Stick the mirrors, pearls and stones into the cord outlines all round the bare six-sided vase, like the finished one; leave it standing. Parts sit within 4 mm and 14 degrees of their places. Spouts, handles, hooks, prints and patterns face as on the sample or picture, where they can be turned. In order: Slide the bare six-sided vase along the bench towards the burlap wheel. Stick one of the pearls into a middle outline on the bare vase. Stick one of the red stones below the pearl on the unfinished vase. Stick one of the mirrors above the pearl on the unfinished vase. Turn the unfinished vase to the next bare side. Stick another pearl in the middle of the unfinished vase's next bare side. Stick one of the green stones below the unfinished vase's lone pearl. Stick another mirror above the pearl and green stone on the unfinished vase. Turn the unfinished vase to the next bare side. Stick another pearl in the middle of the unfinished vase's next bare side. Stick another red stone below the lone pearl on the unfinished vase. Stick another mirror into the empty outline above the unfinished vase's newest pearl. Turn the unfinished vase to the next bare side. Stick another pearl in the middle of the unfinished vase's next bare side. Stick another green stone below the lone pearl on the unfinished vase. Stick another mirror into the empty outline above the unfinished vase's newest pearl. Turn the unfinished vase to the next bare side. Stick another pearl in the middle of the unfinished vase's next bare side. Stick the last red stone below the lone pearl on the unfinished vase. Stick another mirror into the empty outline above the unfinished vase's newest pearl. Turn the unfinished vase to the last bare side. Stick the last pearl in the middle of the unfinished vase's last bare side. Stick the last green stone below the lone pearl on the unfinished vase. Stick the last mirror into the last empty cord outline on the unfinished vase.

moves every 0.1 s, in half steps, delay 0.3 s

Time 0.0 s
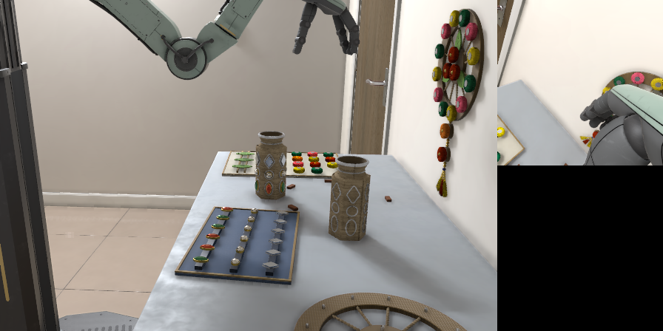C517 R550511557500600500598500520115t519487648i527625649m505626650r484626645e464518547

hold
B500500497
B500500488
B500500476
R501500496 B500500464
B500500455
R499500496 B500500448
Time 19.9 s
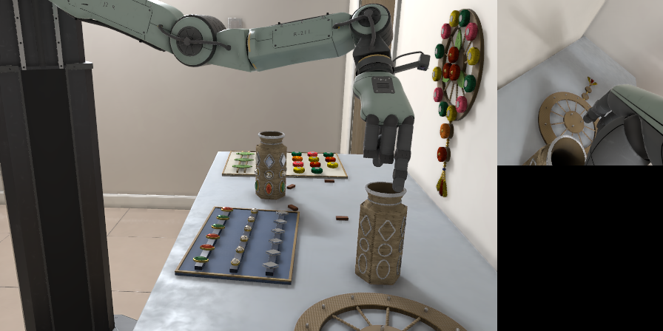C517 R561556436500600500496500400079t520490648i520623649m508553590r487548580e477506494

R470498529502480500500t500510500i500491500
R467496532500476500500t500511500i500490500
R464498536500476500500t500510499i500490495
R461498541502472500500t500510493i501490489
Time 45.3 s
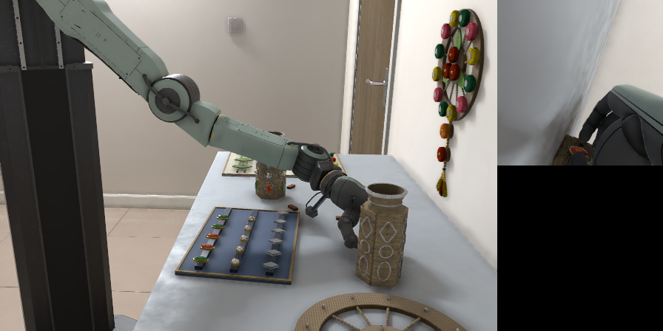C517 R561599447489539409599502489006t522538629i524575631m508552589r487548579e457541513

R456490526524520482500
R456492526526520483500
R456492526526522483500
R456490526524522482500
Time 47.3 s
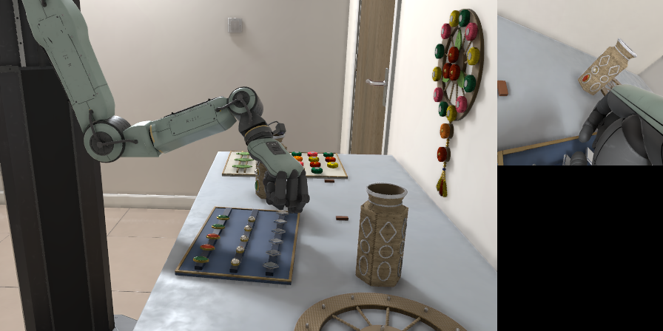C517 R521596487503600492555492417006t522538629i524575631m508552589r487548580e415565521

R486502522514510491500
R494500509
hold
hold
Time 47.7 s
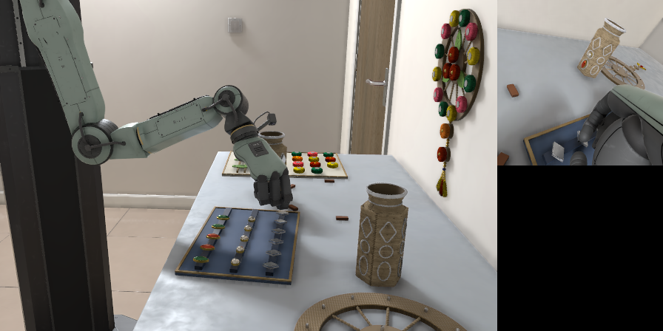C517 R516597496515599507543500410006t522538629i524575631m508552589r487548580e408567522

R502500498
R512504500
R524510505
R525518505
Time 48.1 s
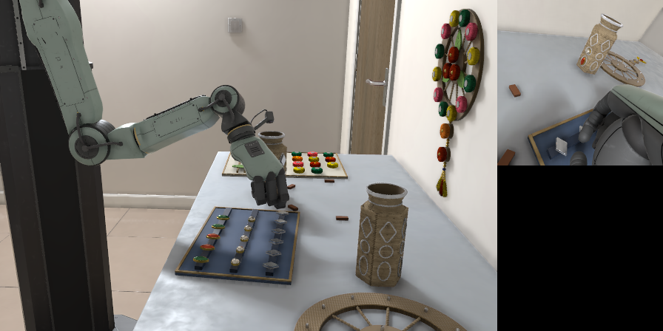C517 R516597496515598508542501409006t522538629i524575631m508552589r487548580e409567522

R522524504
R512522502
R502516500
R498508500
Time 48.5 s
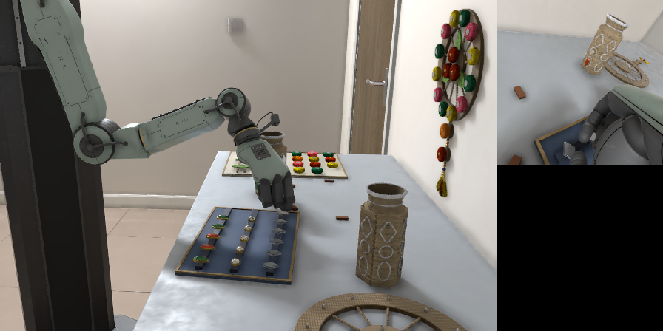C517 R521600497515599508542501409006t522538629i524575631m508552589r487548580e412566522

hold
hold
Rt500502500i500498500
Rt500505500i501494500
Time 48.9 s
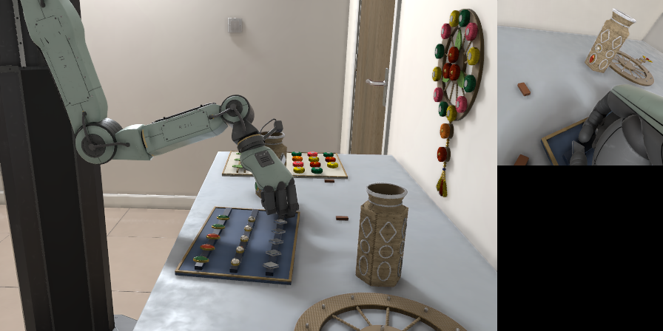C517 R522603497515598508543501410006t522538629i524575631m508552589r487548580e412566522

hold
Rt500499500i501494500
Rt500500499i500498499
Rt500502498i500497498m500500499r500500499
Rt501506497i501496497m500500496r500500496
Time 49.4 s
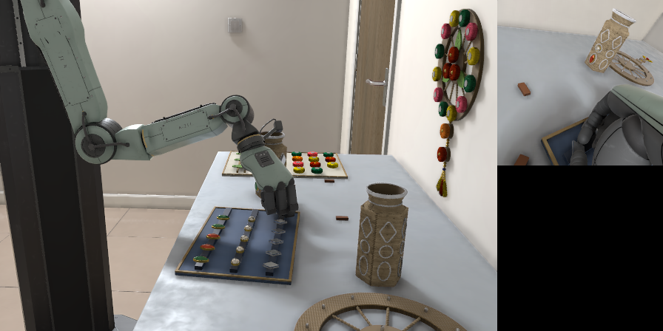C517 R522603497515598508543501410002t522540630i524570632m508552589r487548580e412566522

Rt501507497i501494497
Rm500500496r500500496
Rm500500496r500500497
Rm500500496r500500497
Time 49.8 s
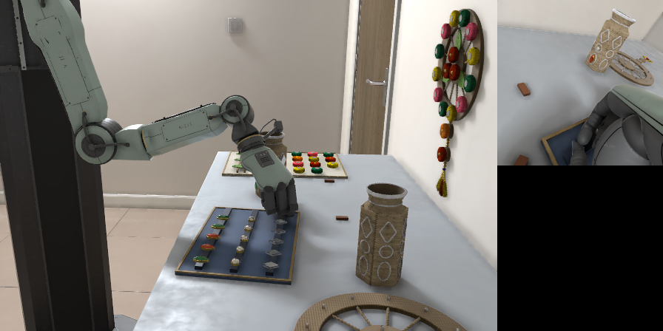C517 R522603497515598508543501409002t522540629i524570631m508552587r487549577e412566522

Rm500500496r500501497
hold
R500500500502500500500m500500496r500501497
R500498498511500504500
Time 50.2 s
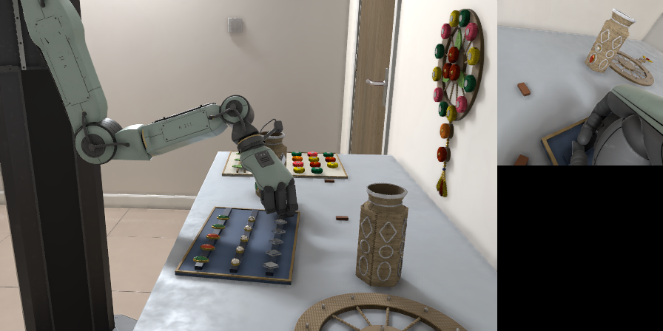C517 R522603497515598508543501410002t522540629i524570631m508552582r487549573e412566522

R500496498519500508500m500501497r500501497
R500490498515500507500
R502482498507498505500
R504476499496492511500m500501499r500501499
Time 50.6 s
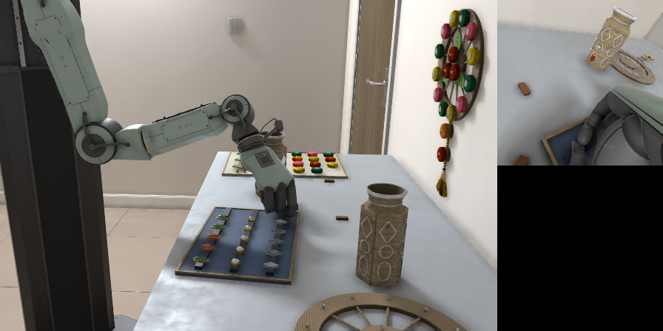C517 R522603497513598514542507410002t522540629i524570631m508552577r487550570e414565521

R507470497486484518500
R516470491482478521500
R524474484482476521500
R529480479482478521500
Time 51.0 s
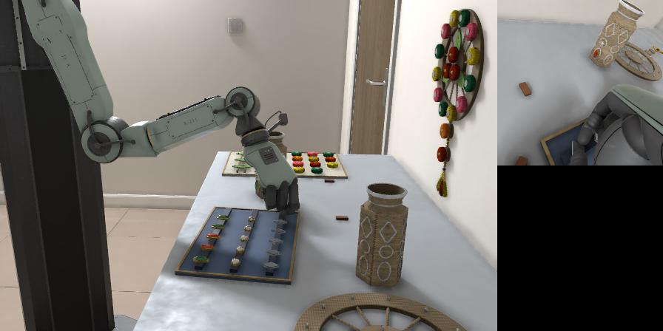C517 R522599497505599516546512412003t522540629i524570631m508554576r487551568e420563521

R530484473482478521500
R532484474482478521500
R532486474482476521500
R531488476480476520500
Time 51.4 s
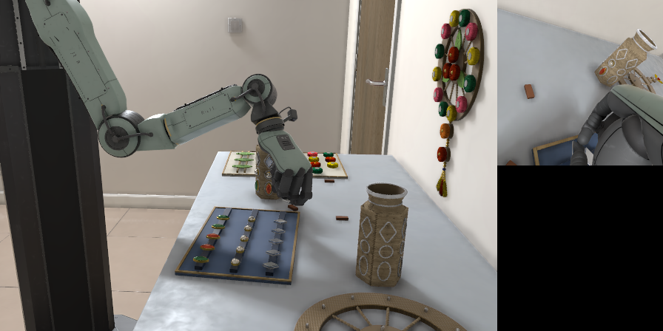C517 R526594493488599501559508419003t522540629i524570631m508554575r487551568e432559520

R532488474480478518500
R532486474482478519500
R530488473482478521500
R529488475480476520500
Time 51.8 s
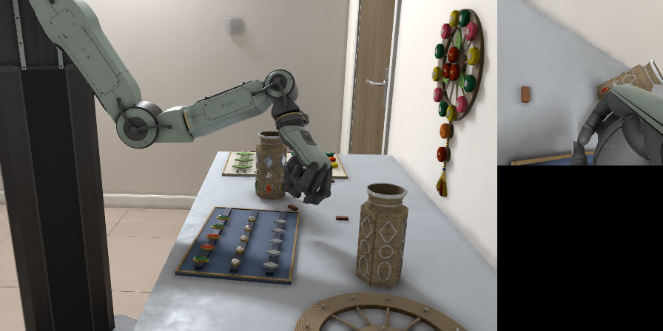C517 R534590485471594481572508431003t522540629i524570631m508554575r487551567e442553520

R529488475480476518500
R529488475482476519500
R527490475482478519500
R530490473482478519500
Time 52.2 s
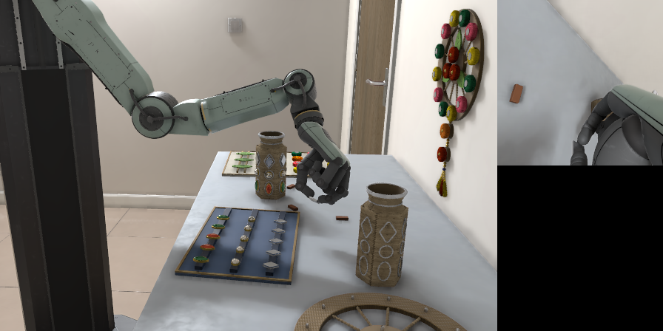C517 R540587478462584462582512444003t522540629i524570631m508554575r487551567e450547519

R530490473482476521500
R527488475480476520500
R527488475480476518500
R530488471482478519500
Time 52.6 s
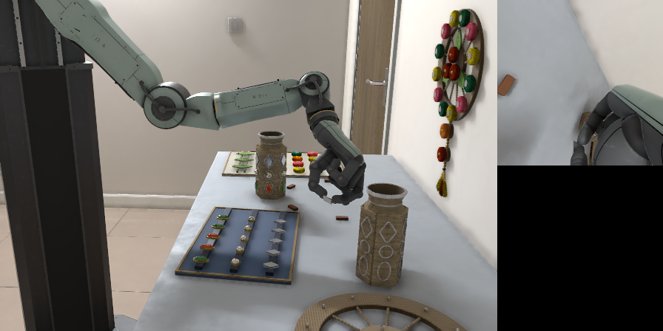C517 R546585473458573447587518455003t522540629i524570631m508554575r487551567e458540519

R531490469482478519500
R531490467482476519500i502493496
R529490465482476519500
R527492465482476519500
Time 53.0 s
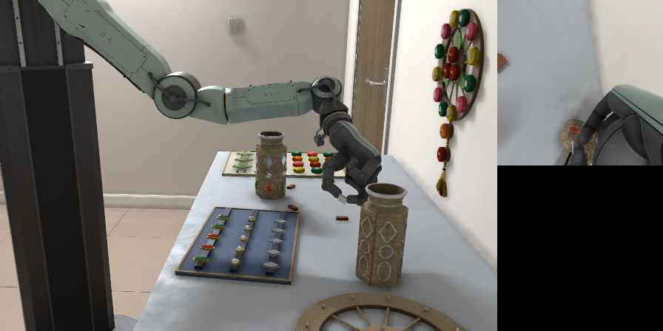C517 R552581466458557430591526467003t522540629i524570631m508554575r487551567e464534519

R525496468482476521500
R520498471482478521500
R516502473482478519500
R509506475482476519500
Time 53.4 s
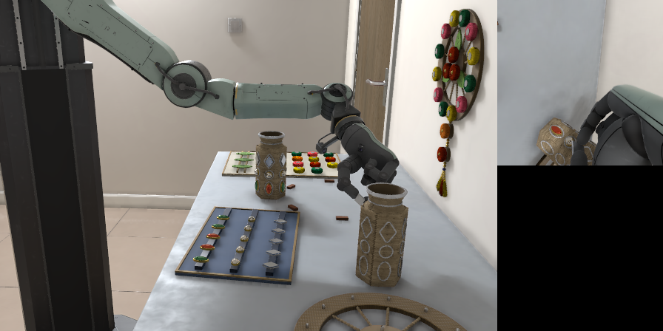C517 R559579457464540416591537479003t522540629i525570631m508554575r487551567e469528517

R505508476482476521500
R500512480484480519500
R497512483487484514500
R498508489493490507500
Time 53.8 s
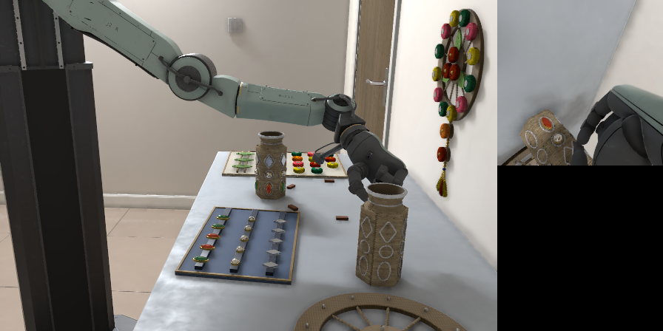C517 R562579451475522406587549488003t522540629i525570631m508554575r487551567e469527515

R501502496498496502500
R500500500
hold
hold
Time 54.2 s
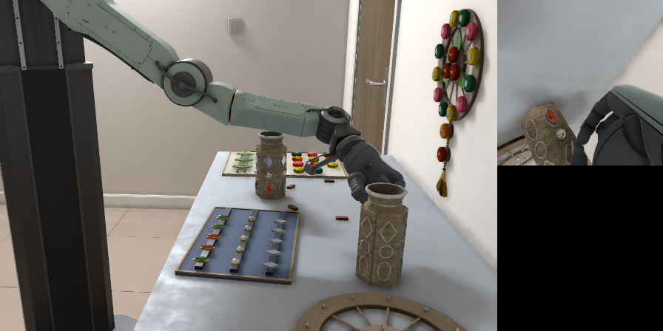C517 R562580448483513402583555492003t522540629i525570631m508554575r487551567e468529514

R500500490500500498500
R500500480501498494500
R498500477
R498500481
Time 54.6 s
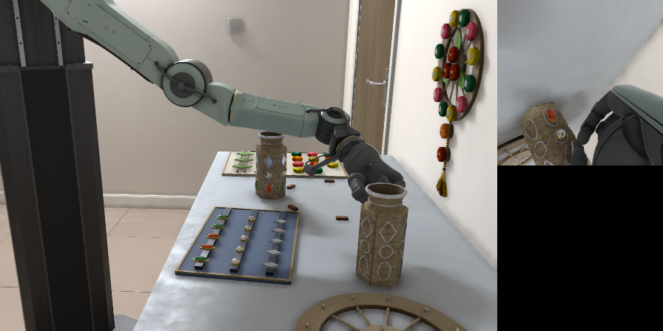C517 R562580448483513402583555493003t522540629i525570631m508554575r487551567e467529514

R500498488
R502500492
R501500494
R499500496
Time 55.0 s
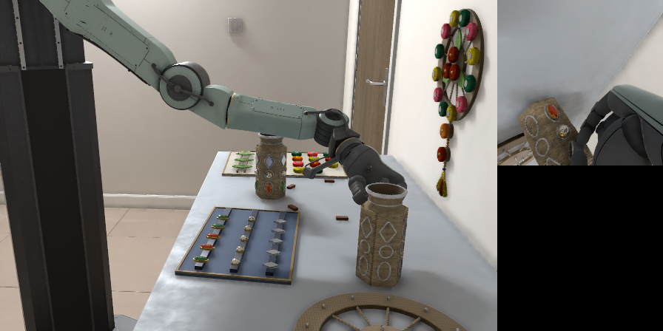C517 R562580443484513402584553494003t522540629i525570631m508554575r487551567e466530512

hold
Rt501505498i500495497
R500500498t500502499i500498499
Rt500499500i500501500
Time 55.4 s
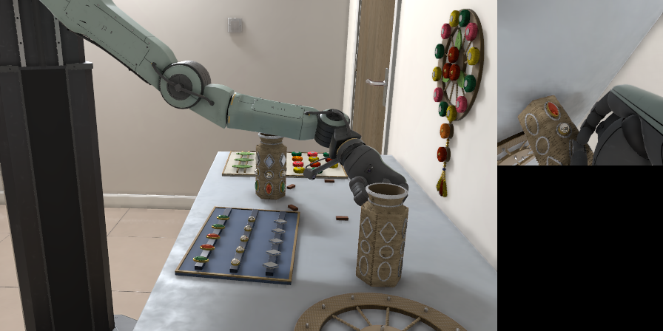C517 R562580442484513402584553494003t522540629i525570631m508554575r487551567e466530512

hold
Rt500499500i500502500
Rt500499500i500503500m500499503r500499503
hold
Rt500499500
Rm500500501
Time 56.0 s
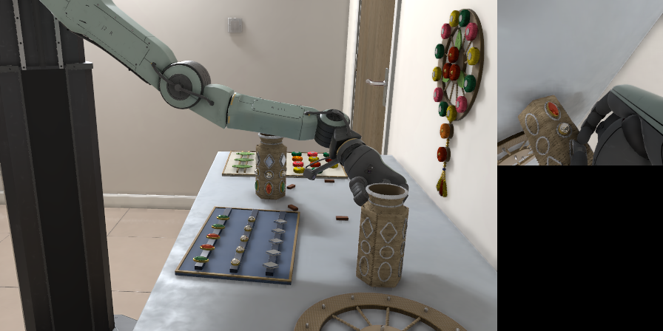C517 R562580442484513402584553494005t522539629i525572631m508554576r487551568e466530512

hold
hold
R500496510500502498500t500498500i499502500
R500492520505504497500t500497501
R500482518514508491500t500499500m500499504r500499503
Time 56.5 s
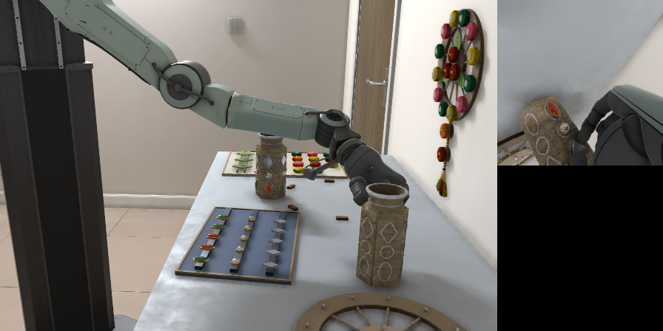C517 R562581442484513402584553494006t522538628i525573631m508553579r487550570e466530512

R502470513522514484500t500501500m500500507r500499506
R503464507524518480500m500500507r500499506
R503466507526518481500m500500506r500499505
R501466506526516481500t500501500r500499503
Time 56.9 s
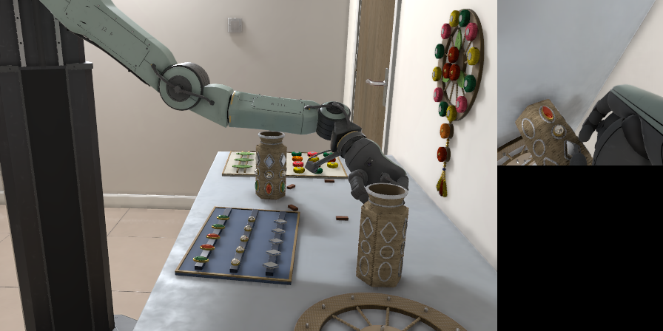C517 R562577446479524405588548493008t522536629i524575631m508552583r487549574e466531513

R501466506526516481500m500500502r500500502
R501466506526518483500m500500501
R501466504526518483500r500500501
R500470502526518481500
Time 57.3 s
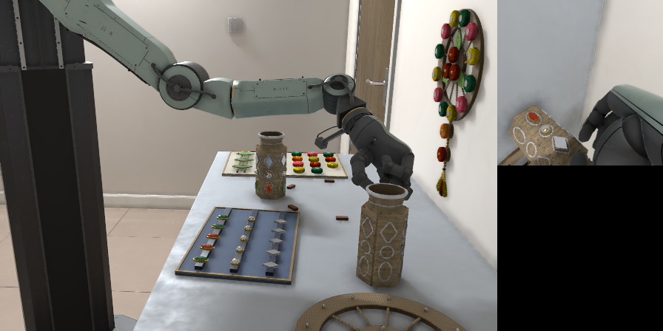C517 R563571448473546415593536490007t522538629i524575631m508552589r487548579e466530511

R498472498526518481500
R499472494526516481500
R500476492524516480500
R498480489524518482500
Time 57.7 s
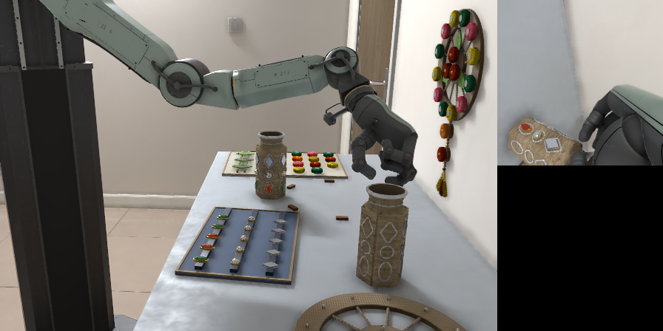C517 R563565449471565430595525483007t522538629i524575631m508552589r487548580e467528508

R499480485526518483500
R499482484526516481500
R496486479526516481500
R494490476526518481500
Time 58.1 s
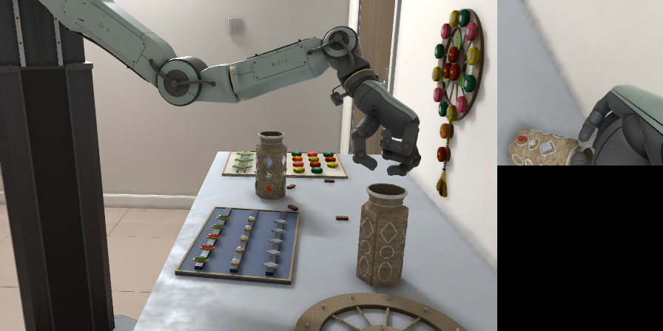C517 R563561448473581448596515475007t522538629i524575631m508552589r487548580e467526502

R497490473526518481500
R498492471526516481500
R496496469526516481500
R494498466526516481500
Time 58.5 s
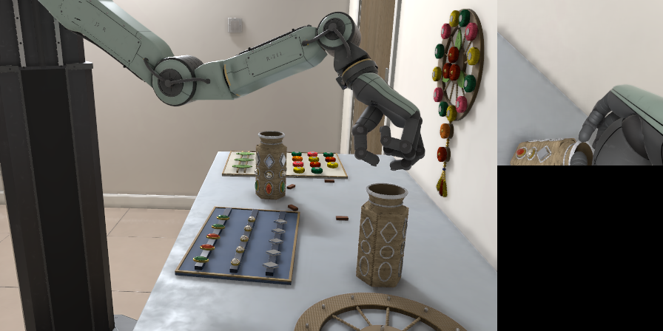C517 R562558444481593469593507465007t522538629i524575631m508552589r487548580e466526496

R495498464526516481500
R494498466524516482500
R496500471522514484500
R497500483512508490500
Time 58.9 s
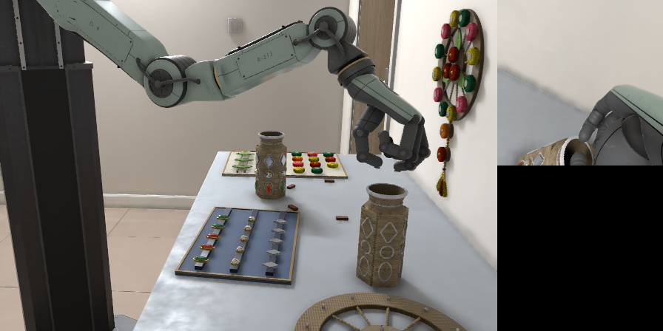C517 R562558437494600492588501453007t522538629i524575631m508552589r487548580e463526488

hold
hold
hold
hold
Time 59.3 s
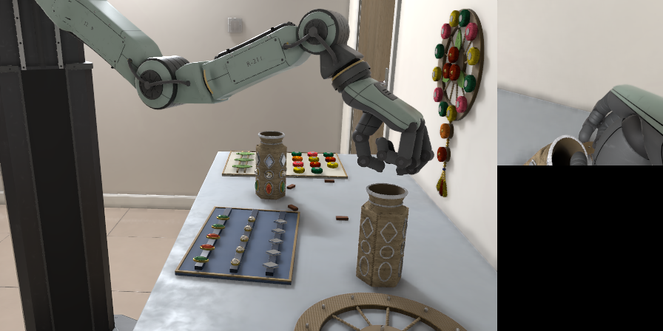C517 R561558434500600500586500448007t522538629i524575631m508552589r487548580e461526484

Rt500499501i499501502m500500501
Rt501492509i498511512m499501514r500499506
R500500500t500474519i500530519m498513537r499503531
Rt501463518i501541514m497546554r498526557
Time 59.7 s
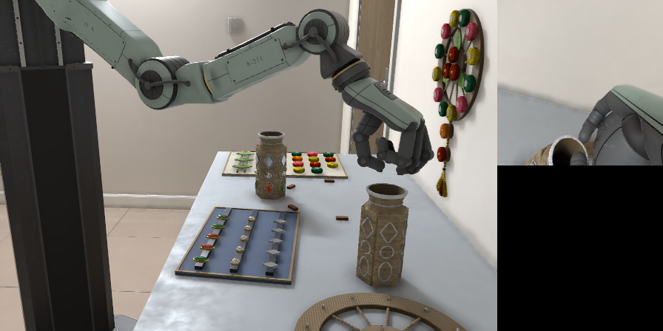C517 R562558434500600500586500448007t522538629i524575632m508552589r487548580e461526484

Rt499464509i505534504m498568542r496569555
Rt498475500i504515499m499557519r499567531
Rt497488498i503507499m500526502r500543506
Rt498494499m500510500r500519498
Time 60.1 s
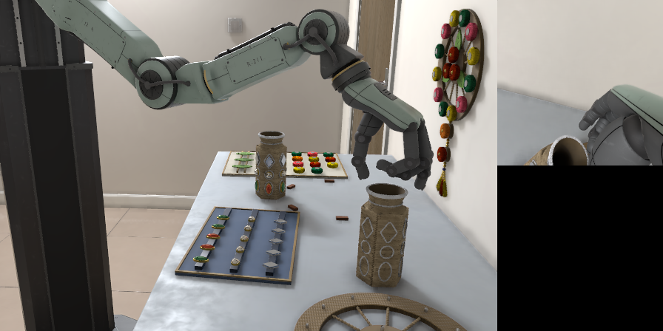C517 R562558434500600500586500448088t523500650i524619650m505596647r484577640e461526484

Rm500504500
hold
Rr500502500
hold
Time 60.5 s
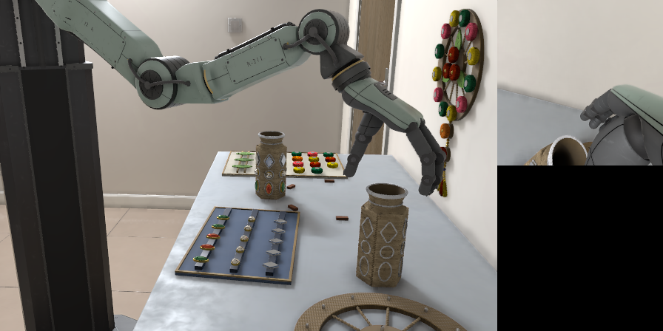C517 R562558434500600500586500448115t520487648i527626649m505625650r484624646e461526484

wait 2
R500512500t500506501i500495501m500498500r500498500
R500524500t500509501i500492501m500495500r500495500
R500534500t500508501i500490501m500491500r500492500
R500538500t500506500m500490500r500490500
R498540500t500505500i500496500m500489500r500489500
